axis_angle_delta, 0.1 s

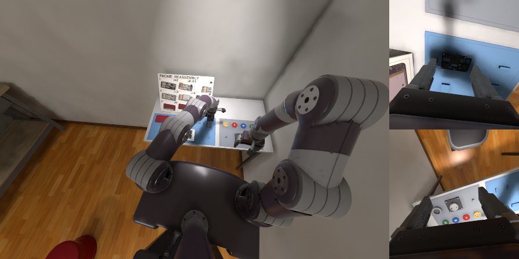R 328 -179 245, 0 0 -100, 0 100 0, 94. L 575 47 39, -1 1 -100, -99 -16 0, 71. Base. Camera 7 16 896, 48 13 -87, 25 -97 0

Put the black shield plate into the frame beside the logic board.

right position: 0.0 0.0 0.0
left position: -0.1 0.0 -0.1; rotation: -0.52 -0.85 0.02 0.4
base: 0.0 0.0 0.0
